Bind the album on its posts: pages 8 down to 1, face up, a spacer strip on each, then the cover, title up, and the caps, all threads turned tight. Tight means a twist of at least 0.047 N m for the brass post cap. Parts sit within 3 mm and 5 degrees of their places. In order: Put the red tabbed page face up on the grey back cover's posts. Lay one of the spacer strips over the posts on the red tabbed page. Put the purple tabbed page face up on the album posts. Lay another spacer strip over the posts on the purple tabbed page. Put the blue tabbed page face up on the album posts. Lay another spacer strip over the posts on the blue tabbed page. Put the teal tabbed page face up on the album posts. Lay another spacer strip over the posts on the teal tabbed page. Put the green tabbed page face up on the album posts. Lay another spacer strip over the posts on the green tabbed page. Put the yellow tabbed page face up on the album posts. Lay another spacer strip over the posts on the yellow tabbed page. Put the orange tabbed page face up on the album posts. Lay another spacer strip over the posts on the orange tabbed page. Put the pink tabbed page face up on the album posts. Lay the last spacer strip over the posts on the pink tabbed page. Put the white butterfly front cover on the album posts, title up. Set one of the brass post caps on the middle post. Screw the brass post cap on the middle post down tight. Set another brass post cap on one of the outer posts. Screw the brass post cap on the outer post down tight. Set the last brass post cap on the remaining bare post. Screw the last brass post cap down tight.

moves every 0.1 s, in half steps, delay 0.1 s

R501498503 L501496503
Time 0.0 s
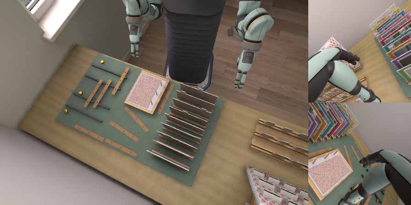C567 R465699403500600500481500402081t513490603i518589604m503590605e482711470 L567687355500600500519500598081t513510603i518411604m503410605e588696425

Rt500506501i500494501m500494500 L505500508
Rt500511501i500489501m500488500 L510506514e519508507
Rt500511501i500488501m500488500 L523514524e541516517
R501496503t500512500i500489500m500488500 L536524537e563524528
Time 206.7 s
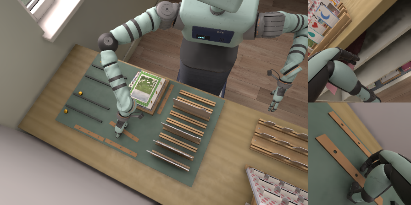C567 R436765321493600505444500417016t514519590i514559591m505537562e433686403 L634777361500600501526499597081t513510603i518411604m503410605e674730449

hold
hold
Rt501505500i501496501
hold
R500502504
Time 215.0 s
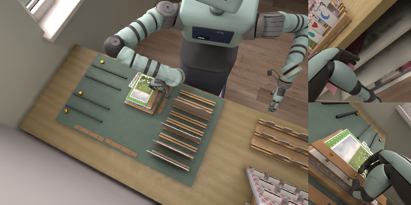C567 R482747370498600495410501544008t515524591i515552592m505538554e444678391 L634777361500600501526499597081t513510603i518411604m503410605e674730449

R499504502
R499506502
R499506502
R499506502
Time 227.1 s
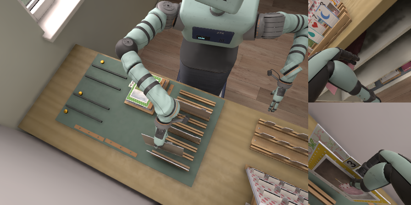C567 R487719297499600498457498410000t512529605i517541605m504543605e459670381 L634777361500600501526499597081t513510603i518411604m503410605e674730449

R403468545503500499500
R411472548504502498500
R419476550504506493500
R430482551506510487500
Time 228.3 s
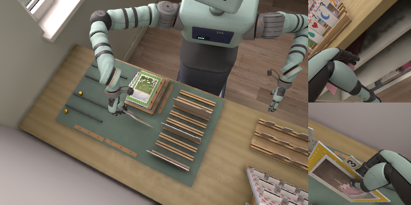C567 R448712331538592505436531429001t512529605i518541605m504544605e430668417 L634777361500600501526499597081t513510603i518411604m503410605e674730449

R467498560511522471500
R467500560511524471500
R467500560511524471500
R466500561511524471500t503515495i499496498
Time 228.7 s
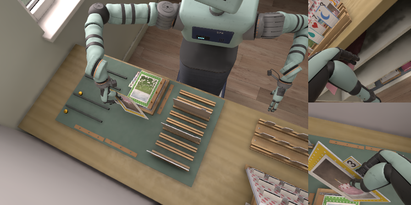C567 R442712344558581503434550444001t512529605i518541605m504544605e426670430 L634777361500600501526499597081t513510603i518411604m503410605e674730449

R468500562511524471500
R469500561511522471500
R469502561511522471500
R473506558510524473500
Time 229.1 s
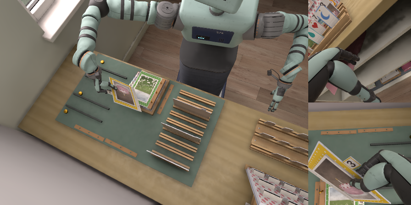C567 R435712357575566497438568461001t513529605i517541605m504544605e424671442 L634777361500600501526499597081t513510603i518411604m503410605e674730449

R480512558511524471500
R492520554509524470500
R502528549508524472500
R512538545511522471500
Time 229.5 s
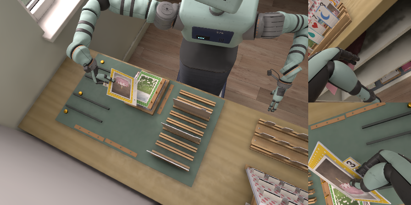C567 R432716369586549486449583477000t513529605i517541605m504544605e425671452 L634777361500600501526499597081t513510603i518411604m503410605e674730449

R518544542511522471500
R521548542511524471500
R523550543511524471500
R524548541510522473500
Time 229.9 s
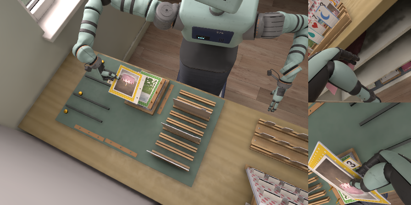C567 R436726378591531473466594492000t513529605i517541605m504544605e426671460 L634777361500600501526499597081t513510603i518411604m503410605e674730449

R523546538509522475500
R521538534508518477500
R518530528507514481500
R512520519505510489500
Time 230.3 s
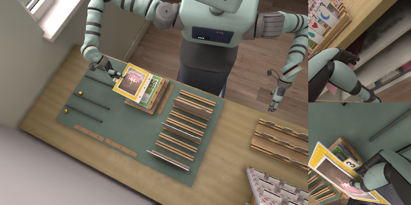C567 R440735385591515460484599502000t513529605i517542605m504544605e428671465 L634777361500600501526499597081t513510603i518411604m503410605e674730449

R507510511502506494500
R503502507
R501498503501500498500
R502498501t503515495i500496499m500496498
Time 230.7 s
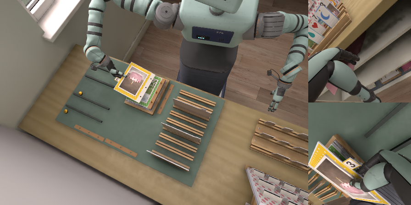C567 R441738387589512457489599504000t513529605i517542605m504544605e428671466 L634777361500600501526499597081t513510603i518411604m503410605e674730449

hold
hold
hold
R502496501i500493497
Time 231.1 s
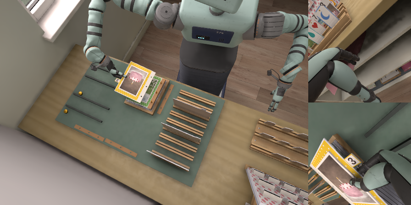C567 R441738387590512457489599505000t514531604i518544606m503543605e428671465 L634777361500600501526499597081t513510603i518411604m503410605e674730449

R503496502
hold
R502496501
hold
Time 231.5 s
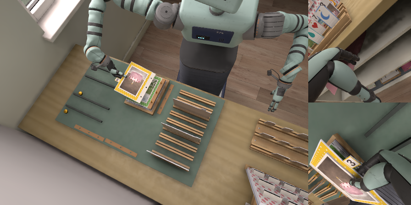C567 R441738387590512457489599505000t514530605i518542605m503543605e428671466 L634777361500600501526499597081t513510603i518411604m503410605e674730449

hold
R509496496499500497500
R520496491500498496500
R533498485500498493500
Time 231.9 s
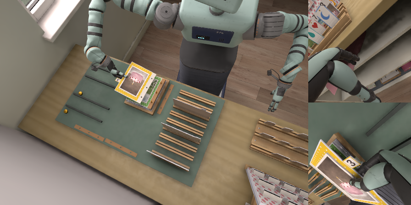C567 R443738386590510457491599505000t514530605i518542605m503543605e428671465 L634777361500600501526499597081t513510603i518411604m503410605e674730449

R542498482498498492500
R541500483499498494500
R535502486
R524508492
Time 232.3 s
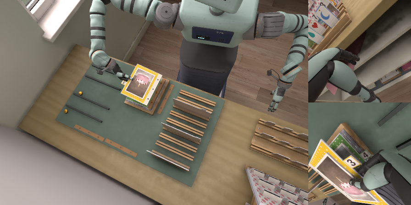C567 R451738382591506459495600504000t514530605i518542605m503543605e427672462 L634777361500600501526499597081t513510603i518411604m503410605e674730449

R515510495
R506508499
R502508501
R502510501
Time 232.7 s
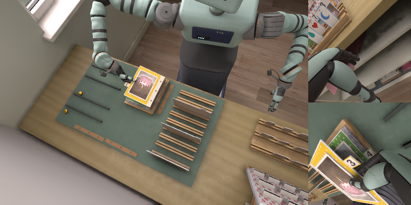C567 R454740381591506459495600504000t514530605i518542605m503543605e426673460 L634777361500600501526499597081t513510603i518411604m503410605e674730449

R502510501500500500500
R501510503
R501510503
R502508501
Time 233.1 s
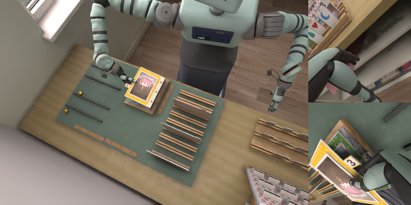C567 R454743381591506459495600504000t514530605i518542605m503543605e425673459 L634777361500600501526499597081t513510603i518411604m503410605e674730449

R502504501
hold
hold
hold
R502498501501500503500t501507498i499497499m500498499
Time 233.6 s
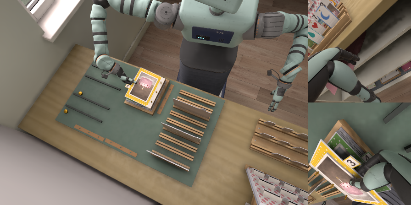C567 R454745381591506459495600504000t514530605i518542605m503543605e425674458 L634777361500600501526499597081t513510603i518411604m503410605e674730449

R502498501503500507500t500499500i500501500m500499500
R502496501507500516500m500501500
R503494502509500523500t500499500i500502501m500502500
R503492502512500529500t500499500i500504501m500503500
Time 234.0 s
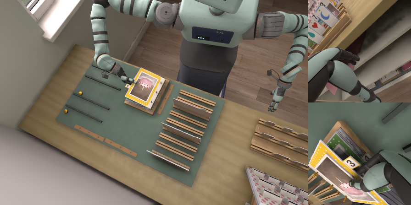C567 R454745381590513459489599507003t513528605i518542605m503544605e425673459 L634777361500600501526499597081t513510603i518411604m503410605e674730449

R504492500514500535500t500498499i500505501m500504500
R506494499515500536500t500493499i501515501m500509500
R504494500515502536500t500494499i500514499
R502496501515502536500t500497500i500509499
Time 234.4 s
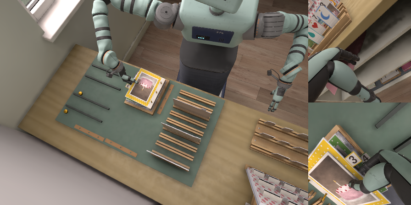C567 R454745381584538462466592517010t513525604i518547607m503549605e426672460 L634777361500600501526499597081t513510603i518411604m503410605e674730449

R499498502515500536500t500502501i499502499
R496500502515500536500t500503500
R492500505515500536500
R487500509516500534500
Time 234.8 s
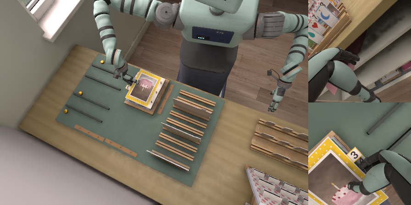C567 R453746381570563467442577527018t513523605i518555606m503554605e426671458 L634777361500600501526499597081t513510603i518411604m503410605e674730449

R482498510518500535500
R476492511517500537500
R473486513516500534500
R474484515514500530500
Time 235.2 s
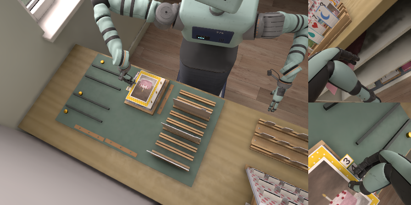C567 R449746383550583476424555535017t513525604i517554606m503554605e424673453 L634777361500600501526499597081t513510603i518411604m503410605e674730449

R477482514512500526500
R484484511508500517500
R491488506505500510500
hold
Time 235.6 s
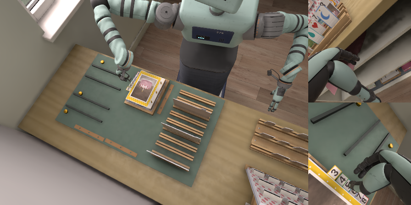C567 R443743386533593484416537540017t513525604i517554606m503554605e424673451 L634777361500600501526499597081t513510603i518411604m503410605e674730449

R499496502
hold
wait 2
Rt499496501i500505501m500497498
Rt499486502i499516502m501487488
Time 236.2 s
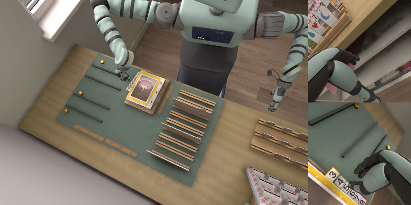C567 R442743386531594485415535540017t513525604i517554606m503554605e424673450 L634777361500600501526499597081t513510603i518411604m503410605e674730449

Rt500474501i497527500m502482472
Rt500470498i495528497m502486467
Rt500477497i496519496m501495474
hold
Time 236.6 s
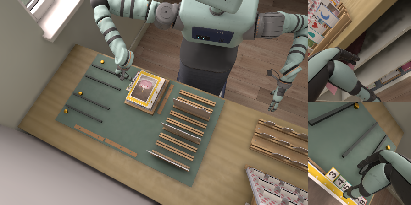C567 R442743386531594485415535540043t513502606i515580606m505536579e424673450 L634777361500600501526499597081t513510603i518411604m503410605e674730449

Rt500495499m500499494
Rm500500496
hold
Rm500501498
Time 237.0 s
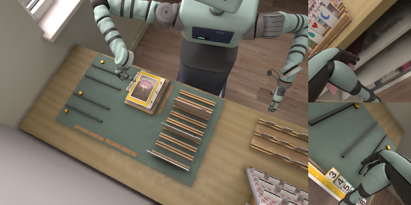C567 R442743386531594485415535540060t512490603i513588604m505535565e424673450 L634777361500600501526499597081t513510603i518411604m503410605e674730449

Rt500501500i500497501
R501498498500496500500t500506501i500489497
R499498490501494503500t500509499i500483489
R497500475500488504500t500512494i500485487
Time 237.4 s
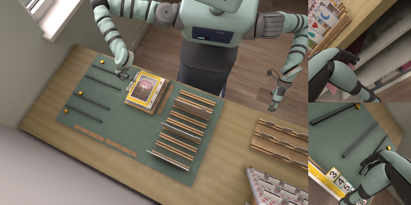C567 R442743386531594486414534539052t513493604i513580603m505536563e424673450 L634777361500600501526499597081t513510603i518411604m503410605e674730449

R497502460500480504500t500513488i500490490
R495502447500472507500t500511488i501490496
R495502437499466509500t501511491i501491499
R494504430496462510500t501510496i501495500
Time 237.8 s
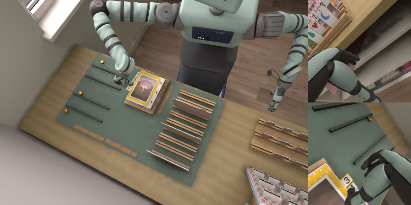C567 R441744376529595491408530523029t513509593i513564591m505536563e423676442 L634777361500600501526499597081t513510603i518411604m503410605e674730449

R494504427496462510500t500505499i500497500
R492504426498462511500t500501499i501496499m500500499
R492504426497464512500t500500499i500499500m500500499
R493504429495464511500t501502500m500501500
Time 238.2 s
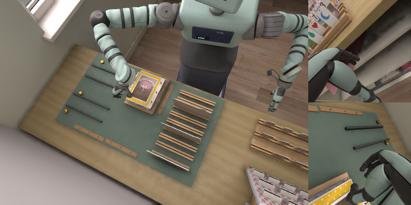C567 R439746360524597498403523496019t513515590i514559591m505536562e423680430 L634777361500600501526499597081t513510603i518411604m503410605e674730449

R493502429496462510500m500500501
R494502427498462511500t500500501
R494504427498462511500t500502499i501497499m500500499
R493504429496462510500t500502500i500501500m500500499
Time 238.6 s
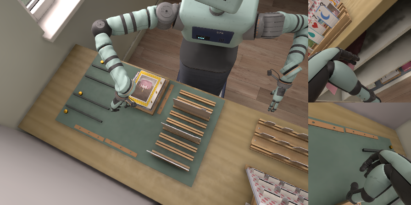C567 R437747344516599503407516468018t514517591i514559591m505537563e425683420 L634777361500600501526499597081t513510603i518411604m503410605e674730449

R493504429496462510500i500501500
R493504429496462510500m500500501
R493504429496462510500
R493502429495462511500
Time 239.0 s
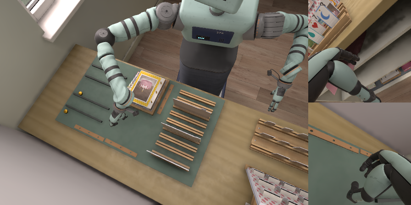C567 R436749328508600506419510443016t514519591i514560591m505537562e428687410 L634777361500600501526499597081t513510603i518411604m503410605e674730449

R494502427497462512500
R494504427498462511500
R494504430496464510500
R493502439496468510500
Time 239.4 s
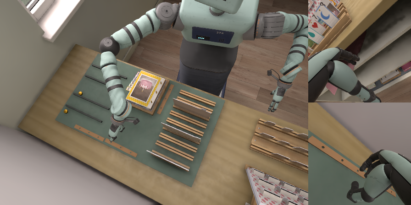C567 R434751312499600506438504422016t514519591i514560591m505537563e434691401 L634777361500600501526499597081t513510603i518411604m503410605e674730449

R494500449496472507500
R496500462497478505500
R496500476498486503500
R498496489
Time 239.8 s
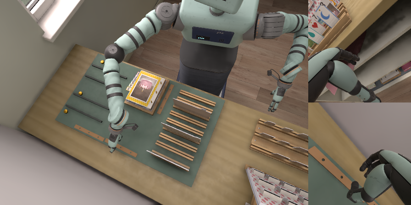C567 R433752301493600504454501411016t514519591i514560591m505537563e439694394 L634777361500600501526499597081t513510603i518411604m503410605e674730449

R501496498497498501500
hold
hold
R499496502500500500500
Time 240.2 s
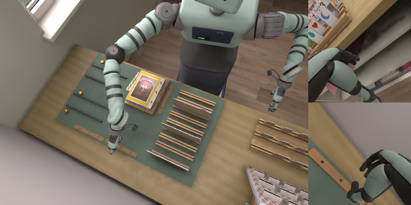C567 R433752300492600503455499411016t514519591i514560591m505537563e439695393 L634777361500600501526499597081t513510603i518411604m503410605e674730449

hold
R501502503
R501510503
R501522503
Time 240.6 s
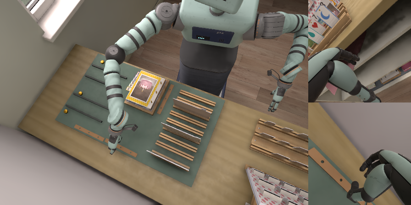C567 R433752300492600503455499410016t514519591i514560591m505537563e440695393 L634777361500600501526499597081t513510603i518411604m503410605e674730449

R501532503
R501538503
R501538503
R501532503501500498500
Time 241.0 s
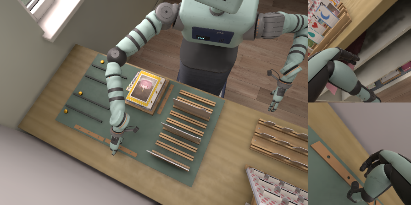C567 R433760300492600504455500410016t514519591i514560591m505537563e440699392 L634777361500600501526499597081t513510603i518411604m503410605e674730449

R501522503
R501514503
hold
R501500503
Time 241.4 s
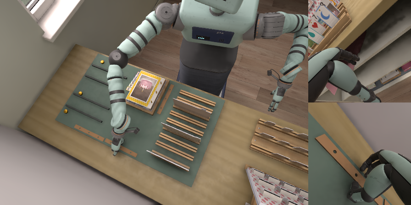C567 R433765300493600504455500410016t514519591i514559591m505537563e441702392 L634777361500600501526499597081t513510603i518411604m503410605e674730449

Ri500500501
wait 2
Rt500504500i500497501
R499502502t500505500i500496501
hold
R501502503502500501500i501496501
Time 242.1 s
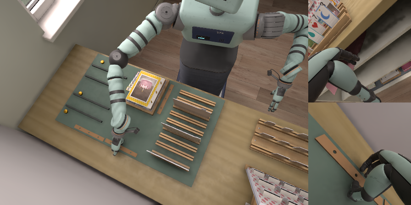C567 R433765300493600504455500410013t514522591i514558591m505537563e442702391 L634777361500600501526499597081t513510603i518411604m503410605e674730449

Ri501495501
R501502506t501501500
Rt500502500i500495500
Rt500502500i500495500
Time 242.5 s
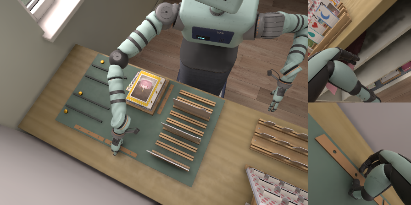C567 R432765300492600504455500411009t514524591i515555591m505537563e442702391 L634777361500600501526499597081t513510603i518411604m503410605e674730449

Rt500503500i500495500
Rt500499499i500499500m500500499
Rt501501498i501497498m500500497
hold
Rt500503499i500496499m500500497
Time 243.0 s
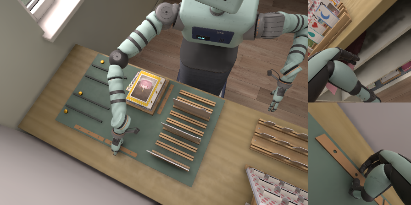C567 R432765300492600504455500411008t515525590i515554591m505537561e442702391 L634777361500600501526499597081t513510603i518411604m503410605e674730449

Rm500500497
R502496504
R501490503m500500497
R501482506
R505472510498506499500m500500497
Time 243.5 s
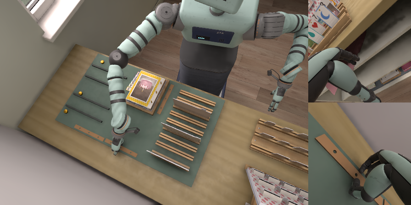C567 R433765300492600504455500410007t514525590i515553591m505537557e441702391 L634777361500600501526499597081t513510603i518411604m503410605e674730449

R510468518498514499500
R516470527497522501500
R523472535497528501500
R525476542498532499500
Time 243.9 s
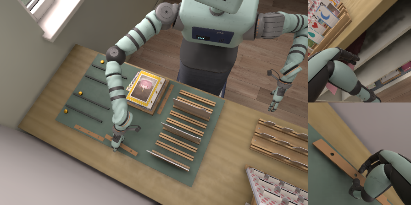C567 R435759303493600503447499415007t514525590i515553591m505537554e439697394 L634777361500600501526499597081t513510603i518411604m503410605e674730449

R528478546499536497500
R529480547499538497500
R531480548498540499500
R532480546500540500500
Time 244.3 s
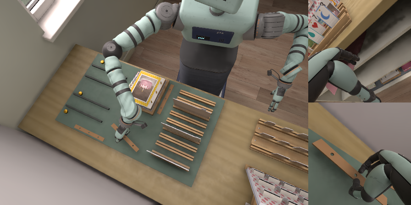C567 R441754313495600503426498432007t514525590i515553591m505537554e436692397 L634777361500600501526499597081t513510603i518411604m503410605e674730449

R529480547500540500500e508472491
R529480547498538499500e510466492
R531480548498538499500e513462491
R531480548499540497500e514466490
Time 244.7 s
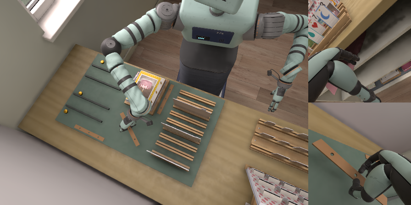C567 R447751323496600502410497457007t514525590i515553591m505537554e437686396 L634777361500600501526499597081t513510603i518411604m503410605e674730449

R532482551499540497500e515472488
R536482556498540499500e509480494
R540480561498538499500
R547482572501538498500
